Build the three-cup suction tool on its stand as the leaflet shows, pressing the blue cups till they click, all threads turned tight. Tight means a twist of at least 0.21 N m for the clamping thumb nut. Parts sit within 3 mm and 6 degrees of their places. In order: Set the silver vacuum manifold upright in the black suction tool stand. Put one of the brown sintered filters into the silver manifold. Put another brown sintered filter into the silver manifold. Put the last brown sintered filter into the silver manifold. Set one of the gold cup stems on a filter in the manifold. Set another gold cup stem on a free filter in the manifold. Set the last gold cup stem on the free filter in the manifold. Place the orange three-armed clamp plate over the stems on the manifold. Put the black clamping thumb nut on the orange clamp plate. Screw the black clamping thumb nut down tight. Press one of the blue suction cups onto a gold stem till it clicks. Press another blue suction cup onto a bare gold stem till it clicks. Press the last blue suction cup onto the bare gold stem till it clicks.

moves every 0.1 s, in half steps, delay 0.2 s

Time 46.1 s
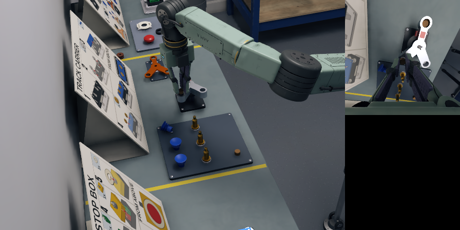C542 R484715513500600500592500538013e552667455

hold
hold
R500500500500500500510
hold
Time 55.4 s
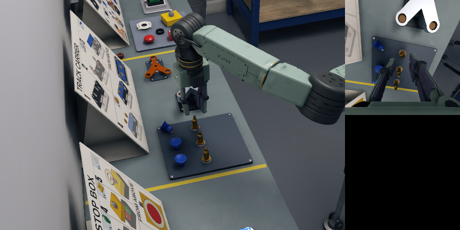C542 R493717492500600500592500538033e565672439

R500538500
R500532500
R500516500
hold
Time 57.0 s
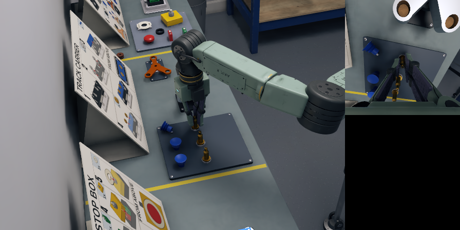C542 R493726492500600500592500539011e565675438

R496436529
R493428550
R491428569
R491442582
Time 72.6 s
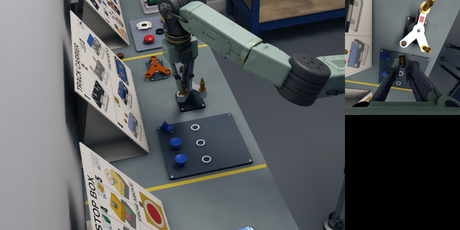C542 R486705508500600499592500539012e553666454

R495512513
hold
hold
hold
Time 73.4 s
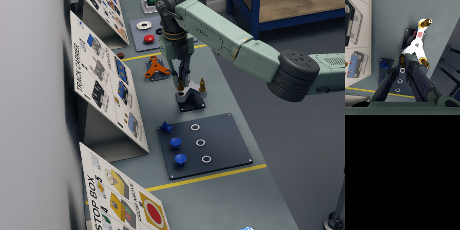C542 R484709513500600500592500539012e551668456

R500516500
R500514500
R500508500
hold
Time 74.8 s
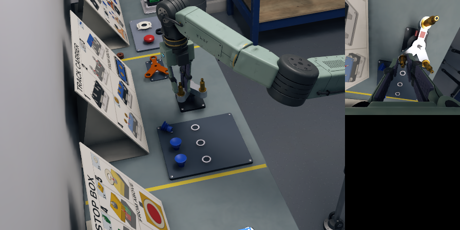C542 R484713513500600500592500539021e551669455

R499444503500502500500
R494448519
R486462540500504500500
R478478564500506500500
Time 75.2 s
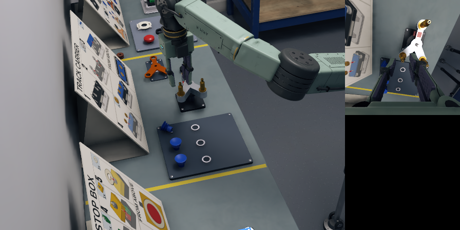C542 R484703514500600500593500538034e550665459

R472496583500506500500
R468512594500506500500
R466520595501508502500
R464526595499508503500
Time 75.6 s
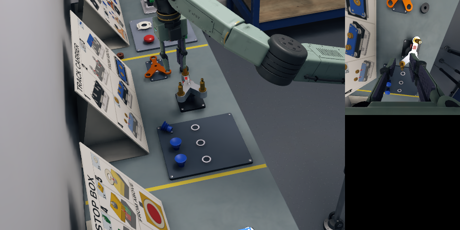C542 R479699529500600500594500534034e543664474

R466528595499506503500
R467534596501508502500
R468538589501508502500
R468542589501508502500
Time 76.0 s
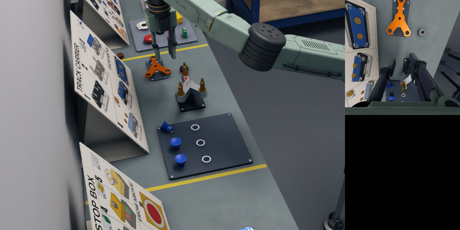C542 R472705549500600500596500529034e536668493

R468544589501506502500
R471550586501506502500
R473554573499506503500
R478554555499506503500
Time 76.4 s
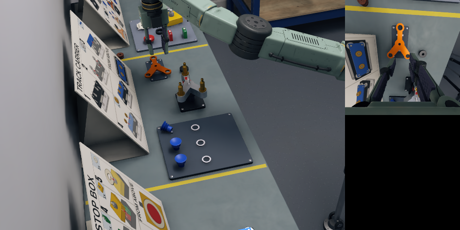C542 R465714569501600500597499524034e533674516

R485544534
R491528513501502502500
hold
hold
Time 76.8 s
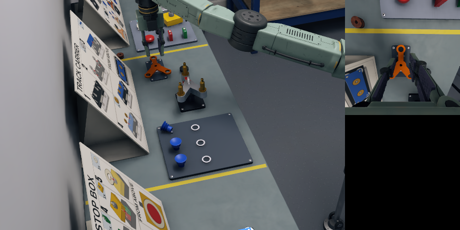C542 R461724579500600500598500521034e534680528

hold
R500512500500500500497
R500526500
R500532500
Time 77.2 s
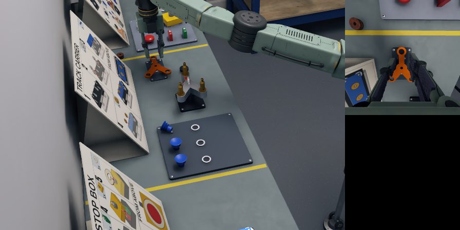C542 R461725579500600500598500520034e534680527

R500524500
R500514500
hold
hold
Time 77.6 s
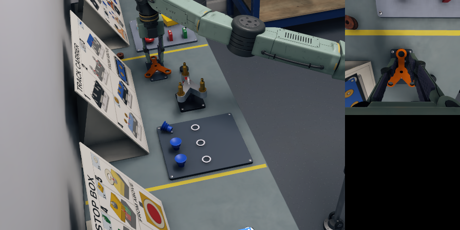C542 R461730579500600500598500520031e533683525

R500498500500500500469
hold
hold
hold
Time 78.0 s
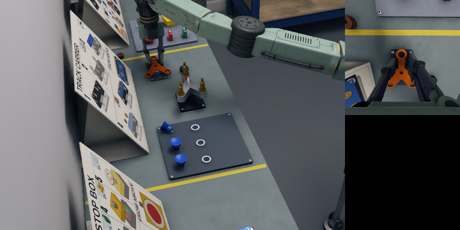C542 R461731579500600500598500520025e533683525

hold
hold
hold
hold
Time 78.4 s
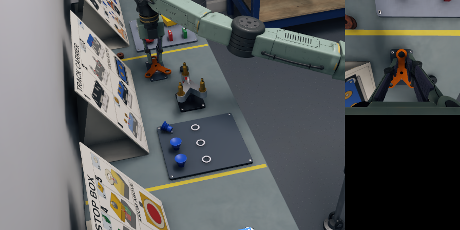C542 R461731579500600500598500520020e533683525

R501486497
R502466495
R507442488
R515426477
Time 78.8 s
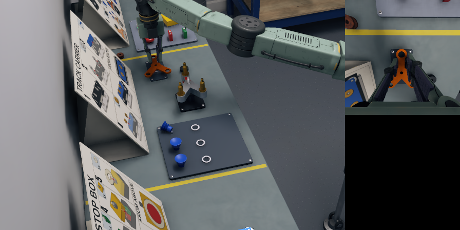C542 R461727578500600500598500520020e533681525

R524418462
R533420448
R539432439
R544440430
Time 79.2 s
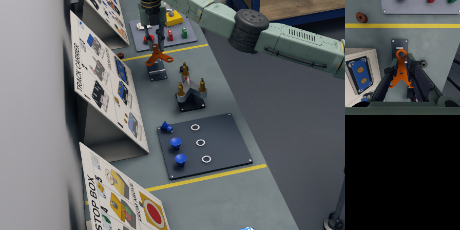C542 R466711571499600500598501520020e534672515

R548452425
R551460417
R552474415
R553486416
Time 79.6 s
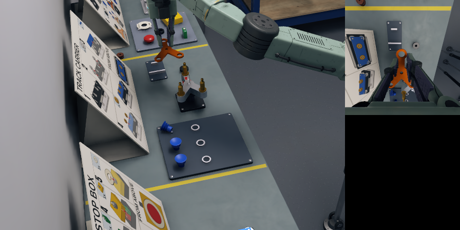C542 R476700555499600500598501520020e537665493

R552500419
R546510426
R534518446499502498500
R518522469
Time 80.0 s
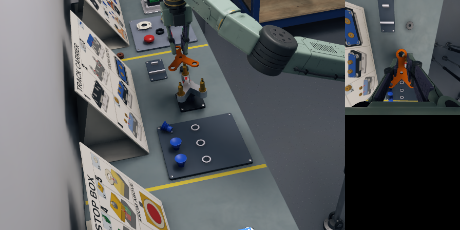C542 R487699538499600500598501520020e544663472

R507516488
hold
hold
hold
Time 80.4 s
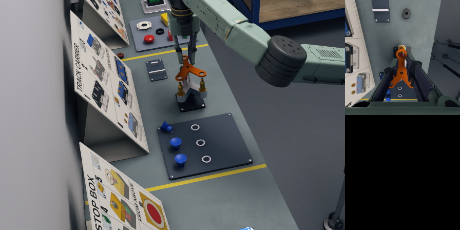C542 R490702534500600500598500519020e546664467

R498510501
R497518499
R499520498
R500520500
R500522500
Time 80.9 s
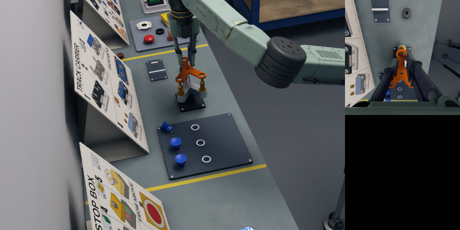C542 R489705533500600500598500519020e546666466

R500526500
R500530500
R500530500
R500526500500498500500
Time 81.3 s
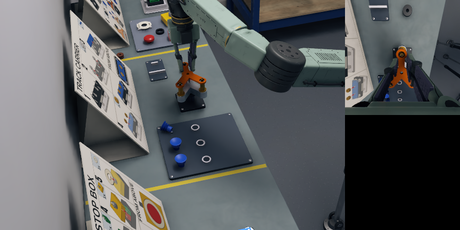C542 R489710533500600500598500519020e545668465

R500524500
R500514500
hold
hold
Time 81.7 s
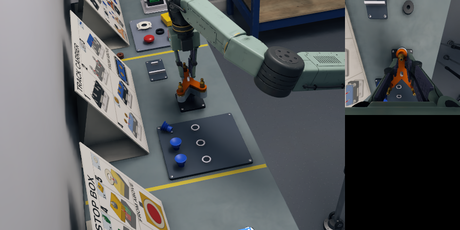C542 R489715533500600500598500520020e545670464

R500500500500500500510
R500500500500500500509
hold
hold
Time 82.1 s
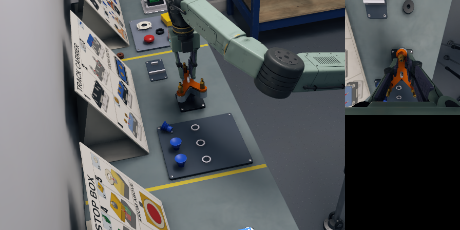C542 R489715533500600500598500520024e545670464

hold
hold
R500490500500498500512
R501474502500494500500
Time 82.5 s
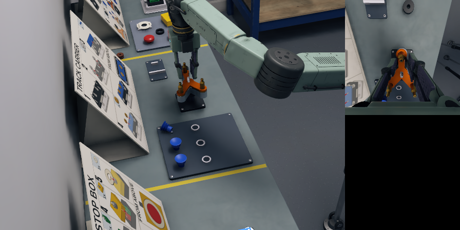C542 R489715533500600500598500520029e545670464

R500456509500488500500
R499440521500478500500
R496444538500472500500
R494470556500472500500
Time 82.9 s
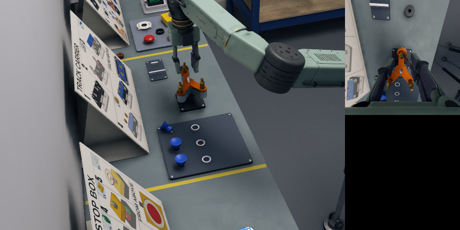C542 R489706536500600500596500530041e545666467

R493500572500470500500
R494526579500468500500
R493544577500466500500
R493556572500464500500
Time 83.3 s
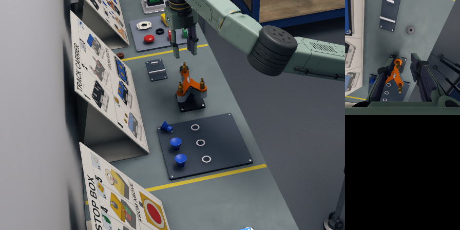C542 R488705550500600500586500551041e541663480

R493564563501466502500
R495570554501468502500
R497564539501472502500
R499550521501480502500
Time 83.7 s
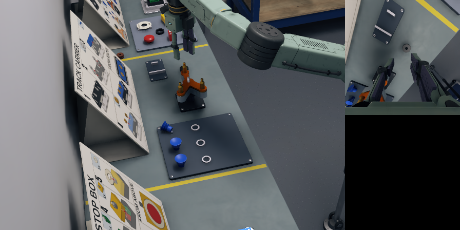C542 R487718564500600500570500571041e536668490

R500530509501488502500
hold
R500502500502498499500
hold
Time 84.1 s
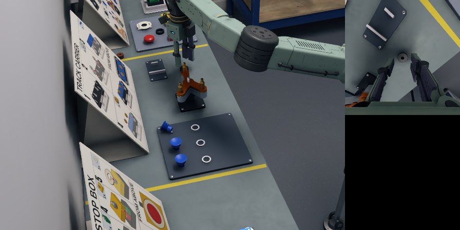C542 R486726567499600500563500578041e535670491

R499500498500500500500
hold
R500502500
R500516500
R499530498
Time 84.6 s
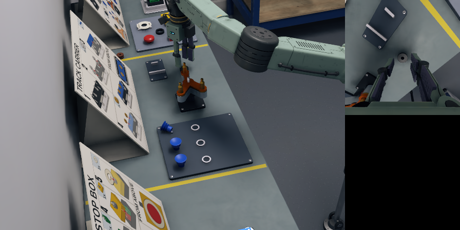C542 R486726567500600500562500578041e535671491

R499534498
R500530500
R500518500
hold
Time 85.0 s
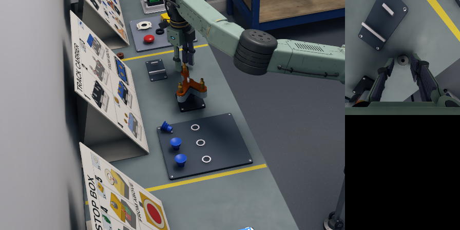C542 R486732567500600500562500578041e534673490

hold
R500500500500500500460
hold
hold
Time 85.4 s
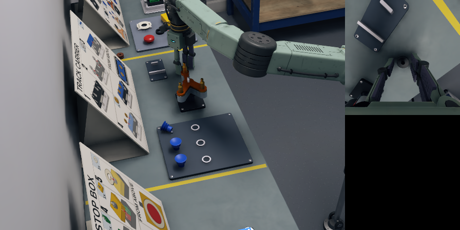C542 R486733567500600500562500578041e534674490

hold
hold
hold
hold
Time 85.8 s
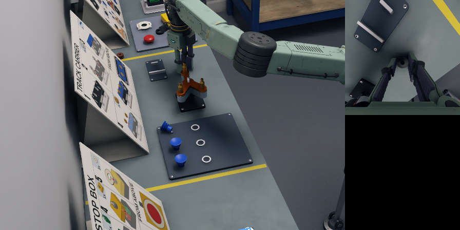C542 R486733567500600500562500578029e534674490

hold
hold
hold
R500482500
R500464500500498500500
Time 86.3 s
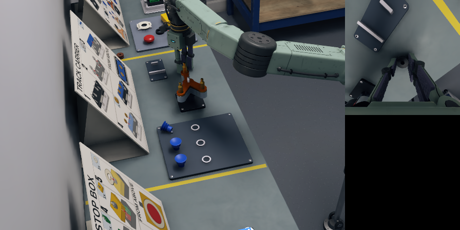C542 R486733567500600500562500578028e534674490

R502446495500488500500
R502436486500478500500
R503428474500470500500
R503424465500466500500
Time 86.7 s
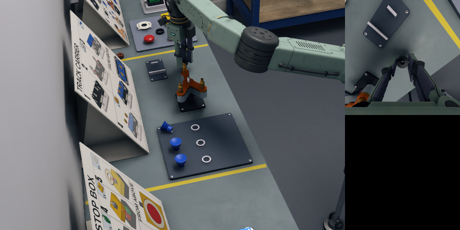C542 R486723565500600500555500583028e536669490

R504426454499464498500e518474473
R506436444499464498500e516488463
R505448433499464498500e520486455
R506458426499466498500
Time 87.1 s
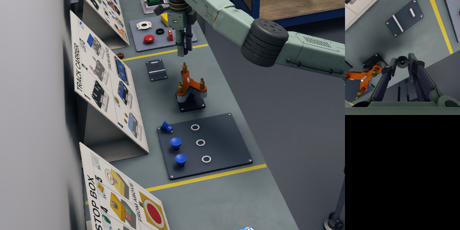C542 R487707556500600500532500595028e540663484

R507470419500464500500
R510482415500464500500
R510498415499466498500e525512437
R507512423499468498500e516528441
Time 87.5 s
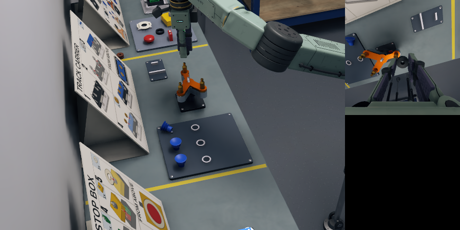C542 R489700538499600500505500600028e547658471

R504524440499472498500
R503524465499480498500
R503516488
R501506497498498501500
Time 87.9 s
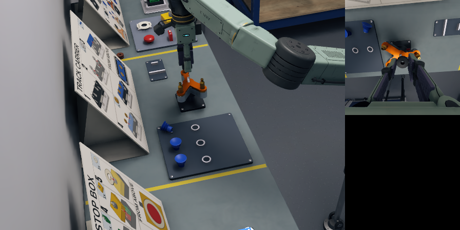C542 R490704526500600500485500599028e550663461

hold
hold
R499512498
R497524499
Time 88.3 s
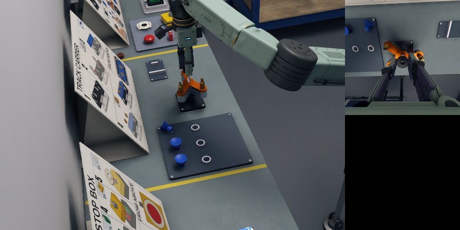C542 R490705525500600500484500599028e550663461

R497528499
R500524500
R502520499
R503522501
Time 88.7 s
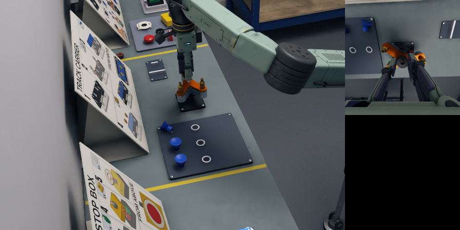C542 R490709525500600500484500599028e550665460

R501524502
hold
R499506498
hold
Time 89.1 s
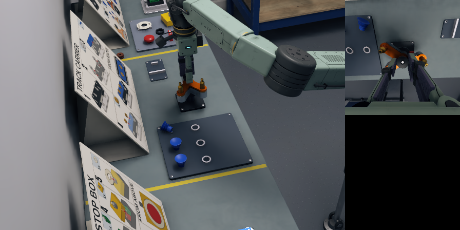C542 R490712525500600500484500599028e550666459

R497502499500508500500
R497502499500548500500
R497502499500592500500
R497502499500612500500
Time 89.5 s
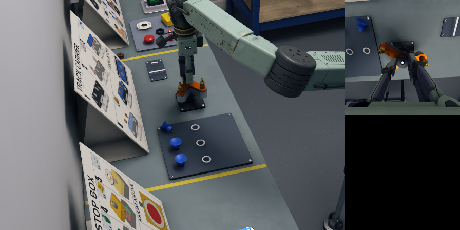C542 R490712525500600500499500600028e549667459

R497502499500618500500
R497502499500620500500
R499502498500618500500
R499502498498618501500e498504501
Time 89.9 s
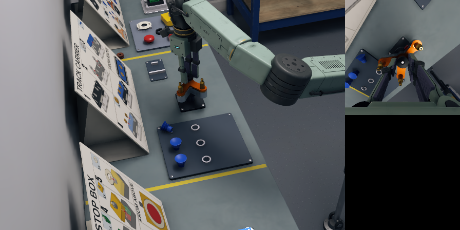C542 R490712525500600501575500566028e547673458

R499502498498616501500
R499504498498618501500e496506502
R499504498500620500500e501492502
R498504496498616501500
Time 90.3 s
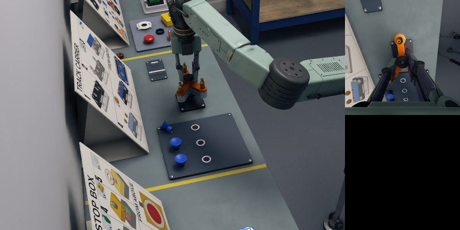C542 R490712526500600501599500485028e546675458

R498504496498614501500
R498504496498616501500e501494502
R498504496498618501500
R498504496498620501500e498504501
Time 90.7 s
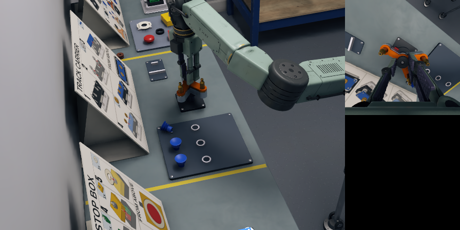C542 R490712526500600501552501415028e547674458

R498504496498616501500e501492502
R498504496498618501500
R498504496500608500500
R498504496500568500500
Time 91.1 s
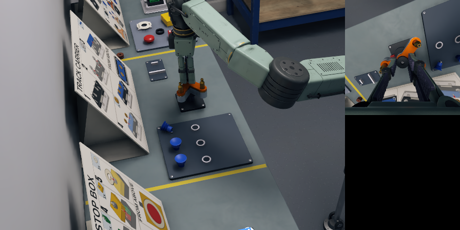C542 R490712526500600500467500406028e546674458

hold
R498504496498504501500
hold
R500500500500500500500
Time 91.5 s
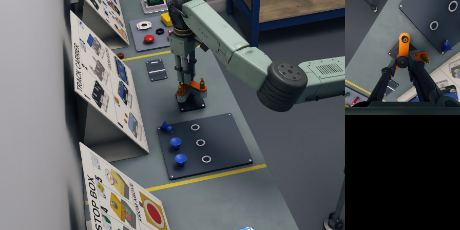C542 R490712526500600500440501420028e546676459

hold
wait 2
R499500498500500500510
R499500498500500500508
hold
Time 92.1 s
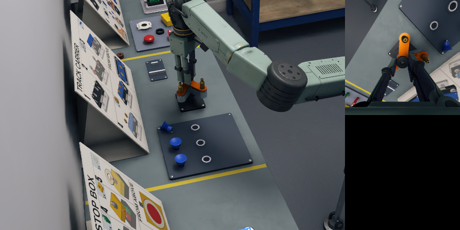C542 R490712526500600501440501420028e546676459

hold
R501500502500496500500
R500502500500460500500
R499504498498416501500
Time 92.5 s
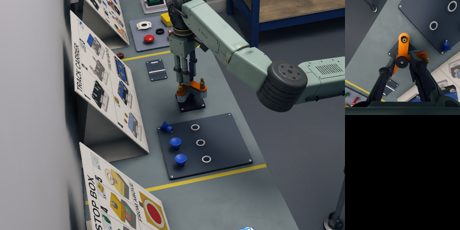C542 R490712525500600500441501419036e546676458

R499502498498390501500
R500500500500386500500
R500500500502382499500
R500498500500384500500
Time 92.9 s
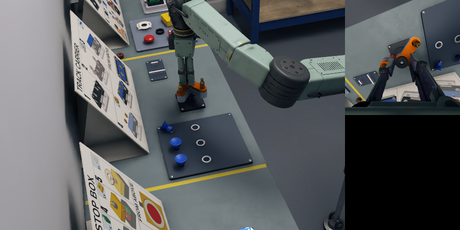C542 R490713525500600500510500401036e547672458

R500498500500382500500
R500500500501382502500
R500500500500386500500e509482500
R500500500500384500500e503492501
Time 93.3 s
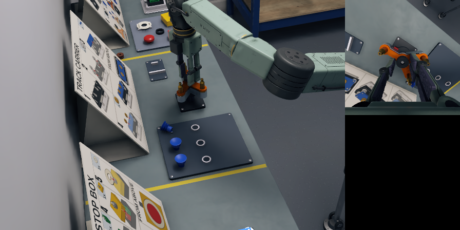C542 R490712525500600500582500443036e550666459

R501500502500386500500
R500500500500382500500e500500500
R500498500500384500500
R498500501500384500500e500504500
